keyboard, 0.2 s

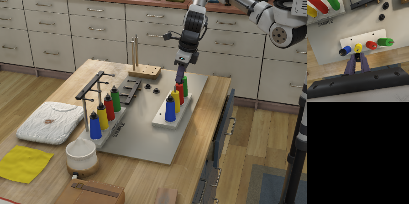R 87 717 1341, -20 98 7, 31 0 95, 15. Base. Camera 897, -1 52 85, 100 1 0

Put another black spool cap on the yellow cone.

> a2 w1 x6
